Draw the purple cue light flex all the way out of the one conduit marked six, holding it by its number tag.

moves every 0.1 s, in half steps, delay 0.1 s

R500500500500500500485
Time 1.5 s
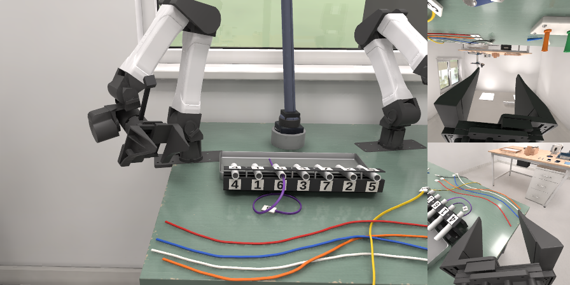C523 R480576414555534424422487438075 L644578419492534406598487487075

R504500499498492507500
R510500499498480518477
R521500496496464534500
R531498495490448551486
R543500496486436560500
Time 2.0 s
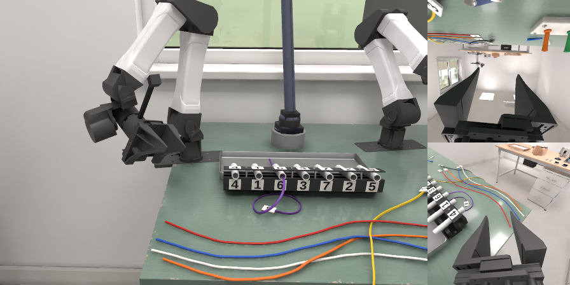C523 R483576413562541433438474426032 L644578419492534406598487487075

R548502496480430563500
R550506494476428562500
R553506492474428560500
R554508487470426559500
R554510482464426558500
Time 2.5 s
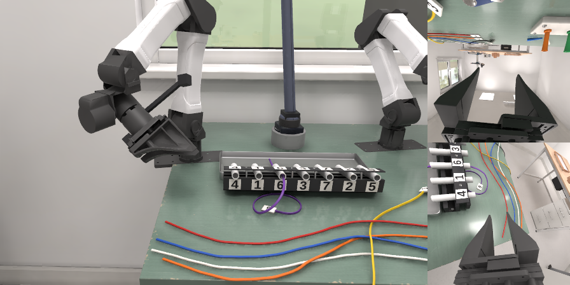C523 R493577413568560457493447415032 L644578419492534406598487487075

R554512479462424556500
R554512479462424553500
R556514480462422550500
R559518480462422547500
R557520482462422544500
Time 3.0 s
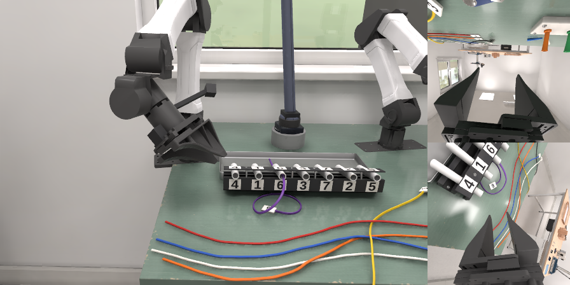C523 R505579410560576476557438447032 L644578419492534406598487487075

R556522483461420543500
R553524483459418541500
R553526483461418540500
R550526483459418538500
R547528483459418536500
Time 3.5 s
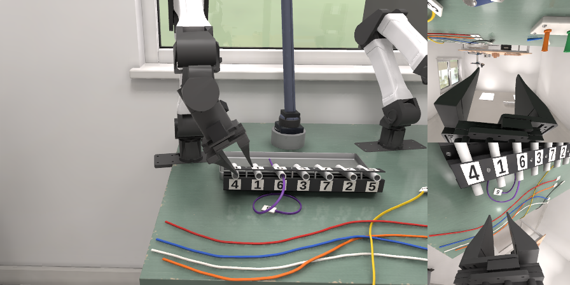C523 R518585408545588486589457514032 L644578419492534406598487487075

R541534488459416536500
R536542494462416536500
R530544494465420533500
R524542494467426529500
R517544498474440525500
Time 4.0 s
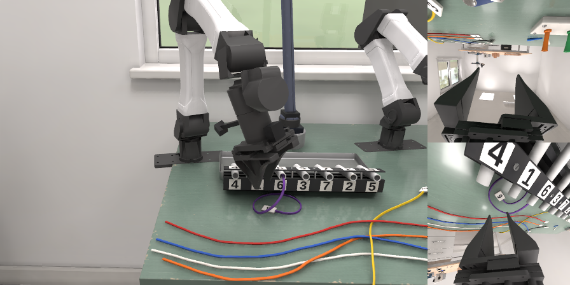C523 R525591406533593484573486567032 L644578419492534406598487487075

R513544499484458518500
R508538500491476511500
hold
hold
hold
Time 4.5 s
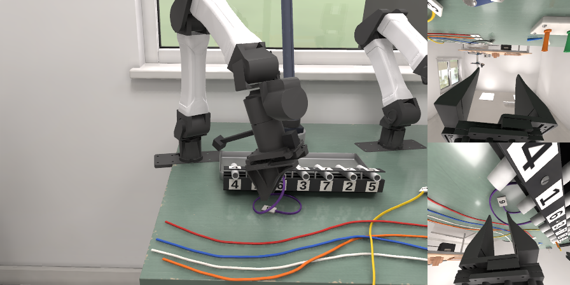C523 R527597406528594481556500583032 L644578419492534406598487487075

R500514503
R501528513504500504500
R501544524505504506500
R501550524505504506500
R502548517504504504500
R501540507
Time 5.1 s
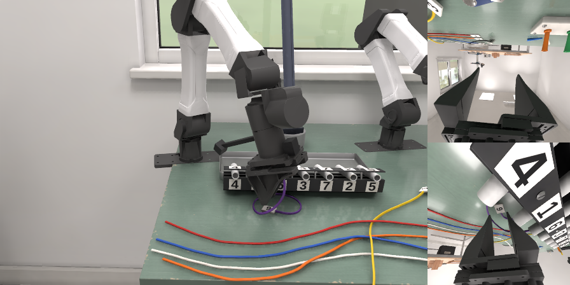C523 R527603409526595483557499582032 L644578419492534406598487487075

R501534504
R498528504
R497524506
hold
hold
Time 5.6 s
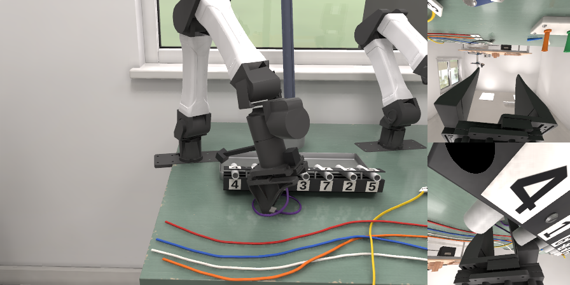C523 R528606408526595482557499582032 L644578419492534406598487487075

R496518507504502504469
hold
hold
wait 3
R496486493499504501500
R495452480494510497500
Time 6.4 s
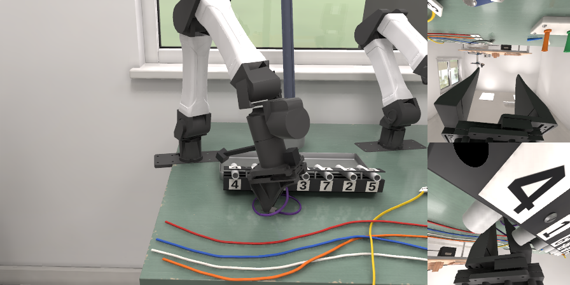C523 R528606408526595482558499582018 L644578419492534406598487487075

R494420462492520494500
R489396442485530490500
R482386426481536488500
R472390421481536488500
R464404421485536490500
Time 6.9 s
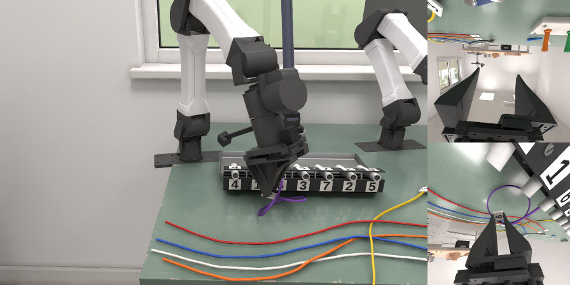C523 R525589398527592470572501569018 L644578419492534406598487487075

R457416422490534490500
R451418422492532491500
R446418422492528491500
R441418423492526491500
R437420427492524491500
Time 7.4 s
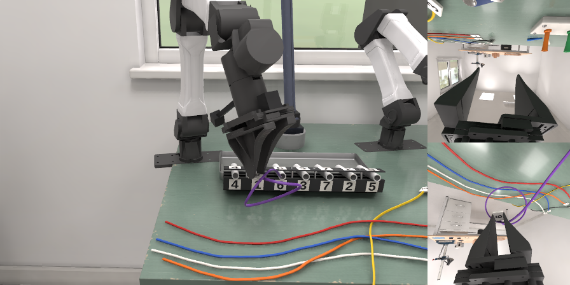C523 R516573383525587458584501554018 L644578419492534406598487487075

R434422433493522493500
R434422442493518493500
R438430452495516494500
R444440462496512496500
R456456470497510497500
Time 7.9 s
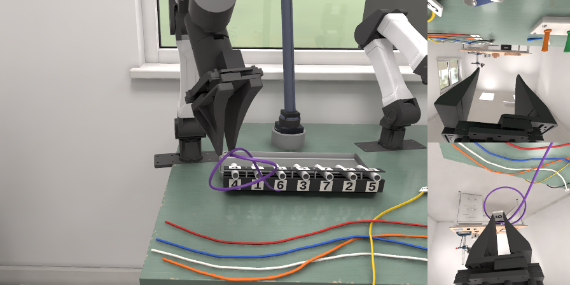C523 R503557371522584450592500540018 L644578419492534406598487487075

R467468479497506497500
R481482488
R490490493
hold
hold
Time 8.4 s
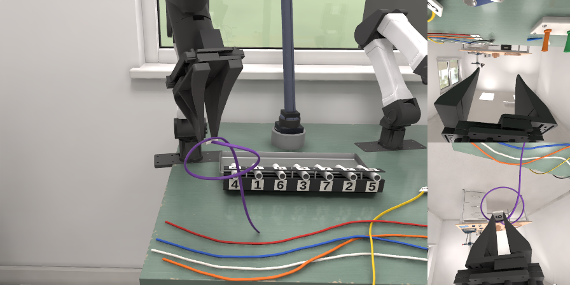C523 R498551367521583448593499537018 L644578419492534406598487487075

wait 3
R499502501500500500500
R499506520500502500500
R500516544499506501500
R499534578500510503500
R499548600500510503500
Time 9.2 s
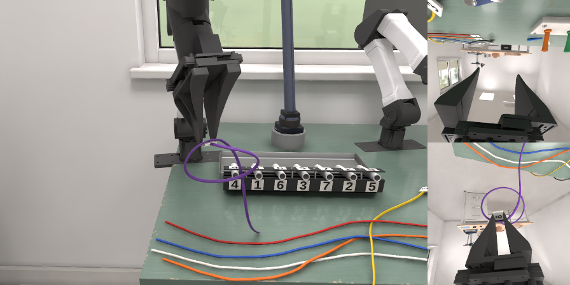C523 R497554371520583448594500535018 L644578419492534406598487487075

R500564610503510503500
R498580606503512503500
R499598595506514503500
R500612585506514503500
R498616568506512503500
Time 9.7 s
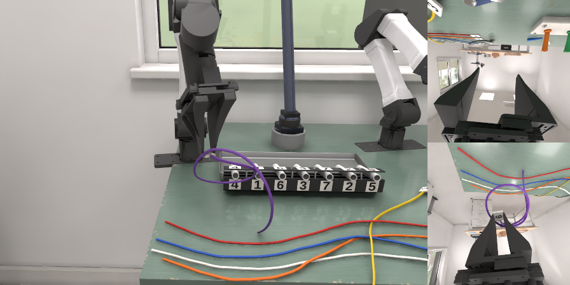C523 R497573394513585449597501526018 L644578419492534406598487487075

R497616549504512504500
R498608532506508503500
R498602521506504503500
R500584514504502502500
R501572510
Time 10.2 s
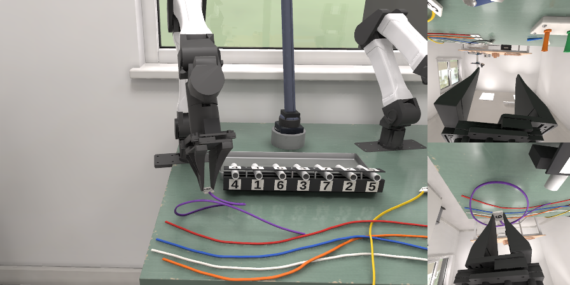C523 R497593401509587452598502522018 L644578419492534406598487487075

R500560508
R500548508
R500540506
R501534504
hold
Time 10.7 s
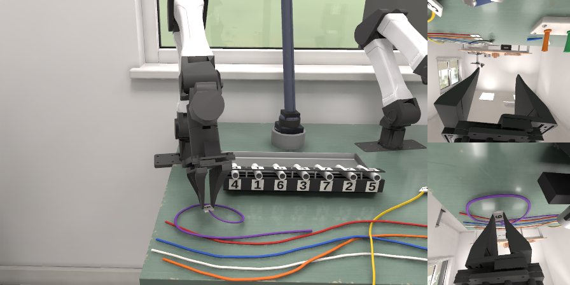C523 R497604402509588453598502521018 L644578419492534406598487487075

hold
R501510501
hold
R500508503
hold
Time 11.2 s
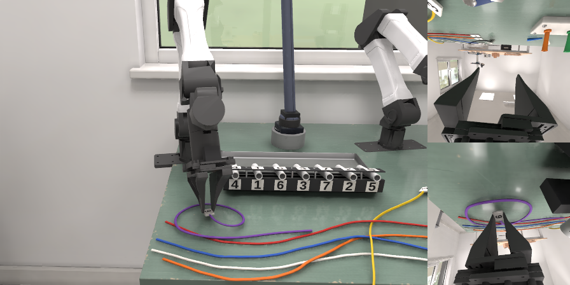C523 R497605402509588453598502521018 L644578419492534406598487487075

R500506503501502501513
hold
hold
hold
R500500503500500500500
R499476501497500500500
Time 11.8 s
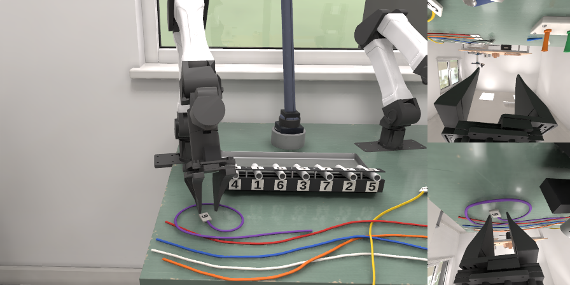C523 R497605402509588453598502521031 L644578419492534406598487487075

R497446503493498498500
R497416508490496498500
R497396511487496495540
R491390517489498497540
R487398521490498498540
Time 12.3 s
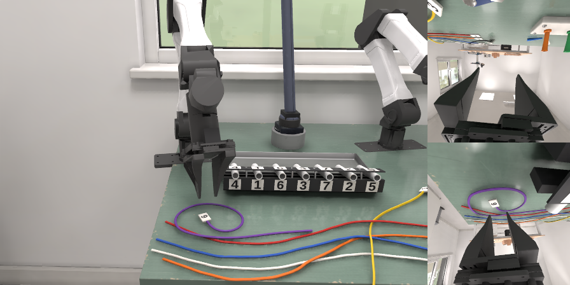C523 R496595404510586450597502522033 L644578419492534406598487487075

R487416521493498498520
R490436518494498497500
R494458511496500498500
R497476506
hold
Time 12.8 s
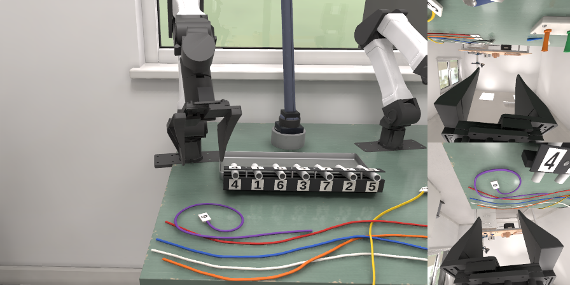C523 R494579408511583446597502522075 L644578419492534406598487487075

hold
hold
hold
hold
hold
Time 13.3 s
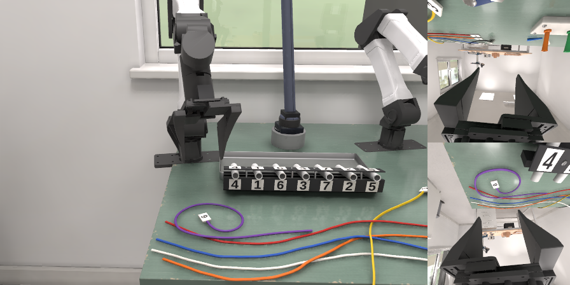C523 R494579408511583446597502522075 L644578419492534406598487487075

hold
hold
hold
hold
hold
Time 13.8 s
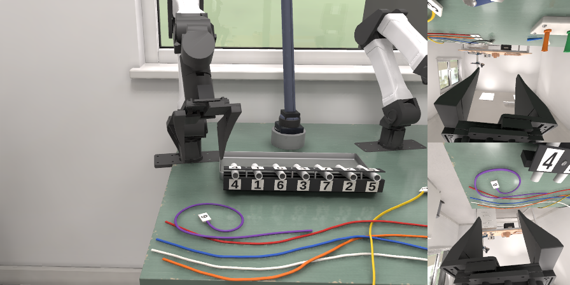C523 R494579408511583446597502522075 L644578419492534406598487487075

done
